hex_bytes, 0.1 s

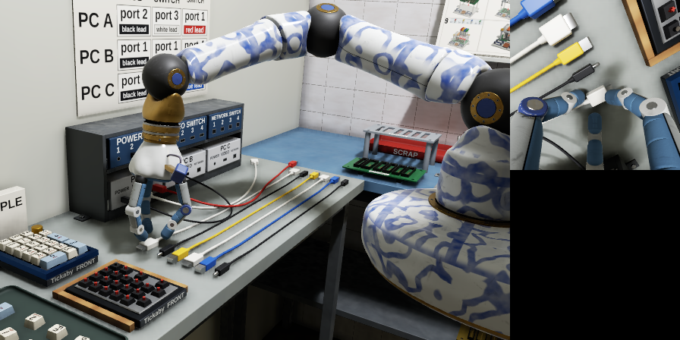R -150 353 785, -6 99 -12, -100 -6 0, 28, tips 0 -22 147, 19 11 147, -18 10 147. Base. Camera 383, 2 29 96, 100 -6 0

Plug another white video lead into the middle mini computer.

80080080081A7C9801CD4800800800800800800800800800800800800
